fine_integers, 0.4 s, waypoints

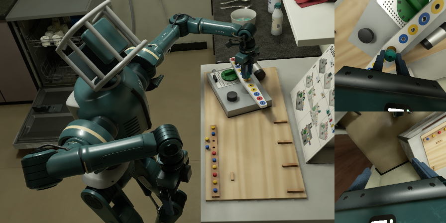R 382 -292 338, 0 0 -100, 0 100 0, 110. L 387 514 147, 0 0 -100, 42 91 0, 29. Base. Camera 709 -885 1236, -35 66 -66, 92 36 -13
38175,-29191,33835,-2,-31416,-4,11000,38667,51380,14665,-6676,-30664,66,2854,0,0,0

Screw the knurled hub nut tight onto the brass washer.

38136,-29160,33871,0,-31418,7,11000,38685,51632,14556,-6640,-30678,-15,2039,-7,14,1
